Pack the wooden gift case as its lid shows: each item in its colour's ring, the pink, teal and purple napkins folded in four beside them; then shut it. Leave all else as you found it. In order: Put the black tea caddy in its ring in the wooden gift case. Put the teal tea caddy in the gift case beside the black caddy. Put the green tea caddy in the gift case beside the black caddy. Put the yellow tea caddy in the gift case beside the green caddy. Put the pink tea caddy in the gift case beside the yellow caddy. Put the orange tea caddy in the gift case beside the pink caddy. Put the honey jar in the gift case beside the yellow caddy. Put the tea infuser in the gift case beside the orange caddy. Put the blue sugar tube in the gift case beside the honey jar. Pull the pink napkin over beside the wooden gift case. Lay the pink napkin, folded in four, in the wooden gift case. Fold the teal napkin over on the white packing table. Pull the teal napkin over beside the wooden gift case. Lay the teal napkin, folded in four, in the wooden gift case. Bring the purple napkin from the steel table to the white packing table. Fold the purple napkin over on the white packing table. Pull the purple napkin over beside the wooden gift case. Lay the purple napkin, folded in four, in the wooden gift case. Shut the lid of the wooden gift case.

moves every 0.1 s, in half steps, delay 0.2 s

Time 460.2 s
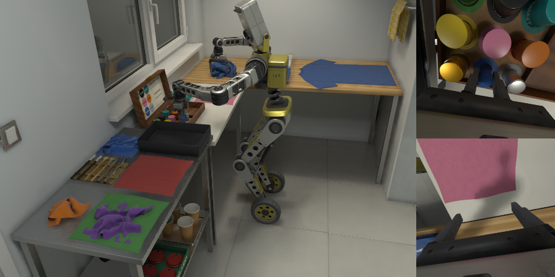C529 R506707884499600500403500526110e572660913 L447726722500600500526500597029e502671676

hold
hold
hold
hold
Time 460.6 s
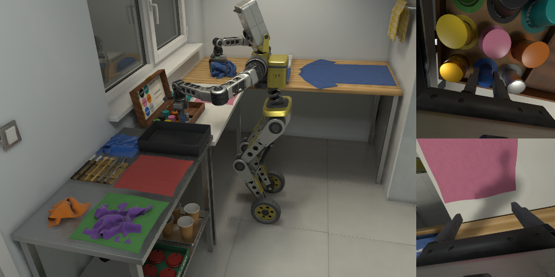C529 R506707884500600500403500526110e572660913 L447726722500600500526500597029e502671676

L500502500500500500510
hold
hold
hold
hold
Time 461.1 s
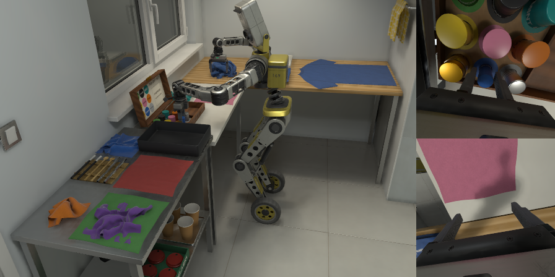C529 R506707884500600500403500526110e572660913 L447727722500600500526500597039e502671676

hold
L500498500
L500490500
L500478500
L500466500
L500456500
L500458500
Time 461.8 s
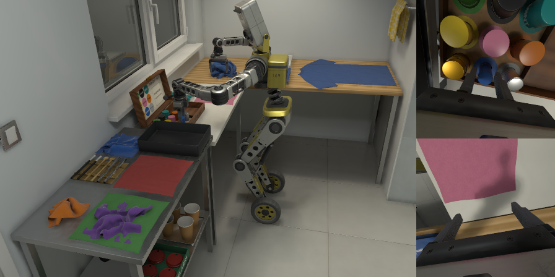C529 R506707884500600500403500526110e572660913 L447722722500600500526500597039e502670676

L500468500
L500484502
L500494500
hold
